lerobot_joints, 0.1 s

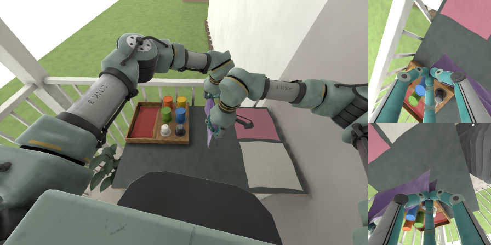R joints 87 24 -92 111 -128 102 106, 443 -48 235, 4 6 -100, -64 77 2, 2, tips 0 -9 144, 7 3 143, -9 5 144. L joints 96 1 -113 65 -118 75 -63, 659 -11 236, 38 3 -92, -31 -94 -16, 3, tips 0 10 145, 9 -5 146, -7 -4 145. Torso joints 456. Base. Head 12 52. Camera 98 14 707, 61 12 -79, 20 -98 0
{"right_j1.pos": 87.0, "right_j2.pos": 24.1, "right_j3.pos": -91.9, "right_j4.pos": 110.8, "right_j5.pos": -127.5, "right_j6.pos": 101.6, "right_j7.pos": 105.9, "right_grip.pos": 2, "right_thumb_x.pos": 0.0, "right_thumb_y.pos": -9.3, "right_thumb_z.pos": 144.2, "right_index_x.pos": 7.2, "right_index_y.pos": 3.3, "right_index_z.pos": 143.1, "right_middle_x.pos": -8.9, "right_middle_y.pos": 4.8, "right_middle_z.pos": 143.5, "left_j1.pos": 96.4, "left_j2.pos": 1.4, "left_j3.pos": -113.2, "left_j4.pos": 64.7, "left_j5.pos": -117.7, "left_j6.pos": 75.2, "left_j7.pos": -63.1, "left_grip.pos": 2, "left_thumb_x.pos": 0.0, "left_thumb_y.pos": 10.1, "left_thumb_z.pos": 145.4, "left_index_x.pos": 8.8, "left_index_y.pos": -4.6, "left_index_z.pos": 146.2, "left_middle_x.pos": -7.4, "left_middle_y.pos": -4.0, "left_middle_z.pos": 145.4, "t1.pos": 456.3, "forward.pos": 0.0, "left.pos": 0.0, "turn_left.pos": 0.0, "pan.pos": 11.5, "tilt.pos": 51.6}

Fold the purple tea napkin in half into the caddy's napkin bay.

{"right_j1.pos": 88.5, "right_j2.pos": 19.5, "right_j3.pos": -90.9, "right_j4.pos": 104.2, "right_j5.pos": -126.2, "right_j6.pos": 101.6, "right_j7.pos": 103.6, "right_grip.pos": 0, "right_thumb_x.pos": 0.0, "right_thumb_y.pos": -1.4, "right_thumb_z.pos": 140.0, "right_index_x.pos": -2.4, "right_index_y.pos": -1.6, "right_index_z.pos": 137.2, "right_middle_x.pos": 2.1, "right_middle_y.pos": -1.2, "right_middle_z.pos": 137.4, "left_j1.pos": 97.1, "left_j2.pos": 4.4, "left_j3.pos": -112.4, "left_j4.pos": 62.8, "left_j5.pos": -116.3, "left_j6.pos": 73.8, "left_j7.pos": -67.5, "left_grip.pos": 0, "left_thumb_x.pos": 0.0, "left_thumb_y.pos": 0.1, "left_thumb_z.pos": 140.3, "left_index_x.pos": -6.7, "left_index_y.pos": 4.2, "left_index_z.pos": 136.1, "left_middle_x.pos": 7.4, "left_middle_y.pos": 3.7, "left_middle_z.pos": 136.4, "t1.pos": 456.3, "forward.pos": 0.0, "left.pos": 0.0, "turn_left.pos": 0.0, "pan.pos": 11.6, "tilt.pos": 51.6}
